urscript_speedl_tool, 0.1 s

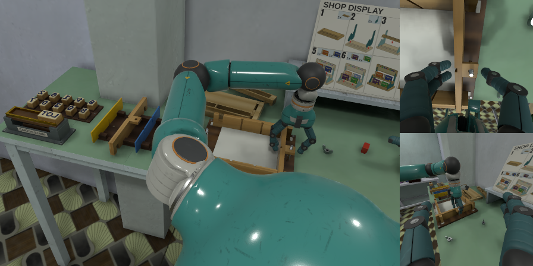R 504 443 596, -71 7 70, 70 1 72, 126, tips 0 -75 146, 12 74 147, -12 74 147. L 291 623 718, -2 100 0, 97 2 -26, 55, tips 0 36 145, 12 -36 147, -12 -36 147. Base. Camera 691, 3 63 78, 100 -5 0

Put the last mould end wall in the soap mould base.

speedl(in_tool([0.000, 0.000, 0.000, 0.00, 0.00, 0.00]), a=5) # right
rq_move(0) # right
set_thumb([0.000, 0.000, 0.000]) # right
set_index([0.000, 0.000, 0.000]) # right
set_middle([0.000, 0.000, 0.000]) # right
speedl(in_tool([0.001, -0.029, -0.100, 0.00, 0.00, 0.00]), a=5) # left
rq_move(143) # left
set_thumb([0.000, 0.000, 0.000]) # left
set_index([0.000, 0.000, 0.000]) # left
set_middle([0.000, 0.000, 0.000]) # left
set_base([0.000, 0.000, 0.00])
